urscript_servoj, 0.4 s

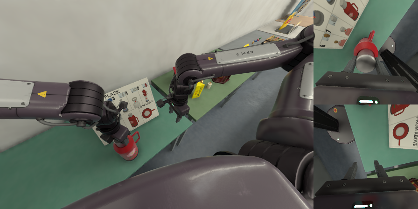R joints 120 52 -120 129 -74 11 64, 369 -201 213, 0 0 -100, 99 17 0, 51. L joints 124 26 -116 132 -63 16 148, 326 78 225, 0 1 -100, -71 -71 -1, 54. Torso joints 776. Base. Head -18 52. Camera 121 -24 681, 59 -19 -79, -31 -95 0
servoj([2.0989, 0.9118, -2.0991, 2.2539, -1.2935, 0.1837, 1.1104]) # right
rq_move(136) # right
servoj([2.1671, 0.4510, -2.0221, 2.2974, -1.1042, 0.2863, 2.5750]) # left
rq_move(130) # left
set_torso([0.776])
set_base([0.000, 0.000, 0.0000])
set_head([-0.3127, 0.9081])

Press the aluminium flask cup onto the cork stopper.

servoj([2.1047, 0.9131, -2.0961, 2.2549, -1.2978, 0.1907, 1.1104]) # right
rq_move(135) # right
servoj([2.1733, 0.4526, -2.0205, 2.2996, -1.1043, 0.2901, 2.5761]) # left
rq_move(152) # left
set_torso([0.774])
set_head([-0.3102, 0.9079])
